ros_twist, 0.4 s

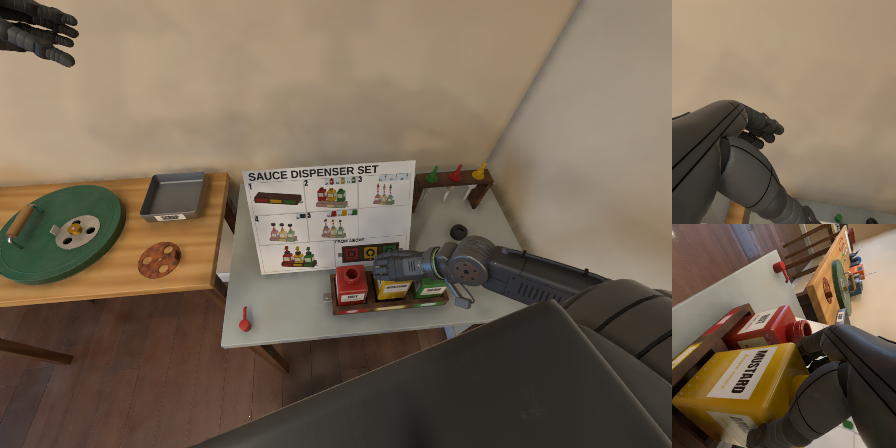R 339 -252 142, 40 -11 -91, 25 97 0, 68, tips 14 2 105, 17 85 105, 4 80 106, -11 80 102, -24 82 89. L 561 142 611, 7 -81 -58, -99 -11 2, 81, tips 13 10 103, 18 -89 104, 3 -89 105, -11 -90 102, -24 -88 86. Base. Head -20 56. Camera 120 -25 767, 52 -19 -83, -34 -94 0

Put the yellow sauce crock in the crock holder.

right_twist: {linear: {x: 0.002, y: 0.002, z: -0.072}, angular: {x: -0.03, y: -0.01, z: 0.00}}
right_gripper: {position: 0.053}
right_thumb: {thumb_x: 0.000, thumb_y: 0.000, thumb_z: 0.000}
right_index: {index_x: 0.000, index_y: 0.000, index_z: 0.000}
right_middle: {middle_x: 0.000, middle_y: 0.000, middle_z: 0.000}
right_ring: {ring_x: 0.000, ring_y: 0.000, ring_z: 0.000}
right_little: {little_x: 0.000, little_y: 0.000, little_z: 0.000}
left_twist: {linear: {x: 0.000, y: 0.000, z: 0.000}, angular: {x: 0.00, y: 0.00, z: 0.00}}
left_gripper: {position: 0.081}
left_thumb: {thumb_x: 0.000, thumb_y: 0.000, thumb_z: 0.000}
left_index: {index_x: 0.000, index_y: 0.000, index_z: 0.000}
left_middle: {middle_x: 0.000, middle_y: 0.000, middle_z: 0.000}
left_ring: {ring_x: 0.000, ring_y: 0.000, ring_z: 0.000}
left_little: {little_x: 0.000, little_y: 0.000, little_z: 0.000}
cmd_vel: {linear: {x: 0.000, y: 0.000}, angular: {z: 0.000}}
head: {pan: 0.00, tilt: 0.00}
